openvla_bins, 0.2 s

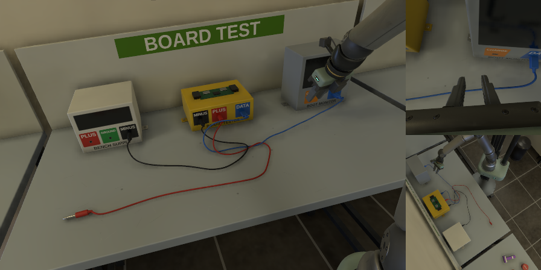R 354 -124 872, -13 46 88, 92 -29 28, 28. Base. Camera 1377, -8 -82 -57

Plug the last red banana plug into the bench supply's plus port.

94 141 115 126 113 118 64 128 128 128
